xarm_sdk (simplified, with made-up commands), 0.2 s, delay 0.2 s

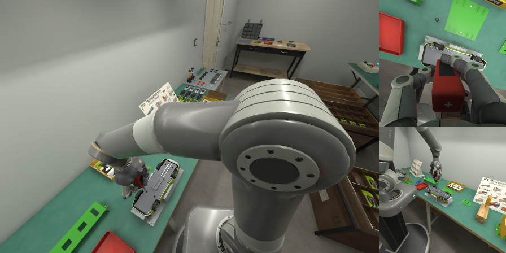R 227 411 233, 2 1 -100, 99 -12 2, 35, tips 0 -25 174, 30 4 176, 0 33 177, -30 3 176. Base. Camera 20 162 813, 70 5 -71, 8 -100 0
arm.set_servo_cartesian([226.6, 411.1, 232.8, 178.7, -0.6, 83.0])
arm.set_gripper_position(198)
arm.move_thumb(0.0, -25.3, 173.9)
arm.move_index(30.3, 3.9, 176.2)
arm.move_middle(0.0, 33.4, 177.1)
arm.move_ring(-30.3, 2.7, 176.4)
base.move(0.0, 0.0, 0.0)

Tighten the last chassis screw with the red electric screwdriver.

arm.set_servo_cartesian([226.5, 411.3, 225.9, 178.9, -0.6, 82.9])
arm.set_gripper_position(115)
arm.move_thumb(0.0, -4.7, 165.5)
arm.move_index(30.3, -3.8, 173.0)
arm.move_middle(0.0, 10.4, 170.5)
arm.move_ring(-30.3, 2.5, 176.6)
